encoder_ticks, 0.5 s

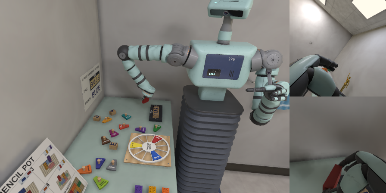R joints -28 91 -71 129 70 -67 -66, -205 -421 108, -40 -46 -79, -78 62 3, 35, tips 13 8 104, 13 74 106, 5 38 52. L joints 22 0 -13 129 35 -55 88, 456 8 480, 31 -95 4, -92 -31 -24, 81, tips 13 10 103, 18 -89 104, 3 -89 105. Torso joints 333. Base. Camera 1023 -324 710, -90 -8 -43, -10 99 3
1727,3084,1243,3516,2848,1284,1300,35,13,8,104,13,74,106,5,38,52,2295,2046,1896,3519,2450,1424,3047,81,13,10,103,18,-89,104,3,-89,105,333,0,0,2048

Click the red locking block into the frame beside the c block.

1696,3106,1244,3461,3015,1511,1164,20,14,25,103,14,57,105,5,38,52,2295,2046,1896,3520,2450,1424,3047,81,13,10,103,18,-89,104,3,-89,105,333,0,0,2048
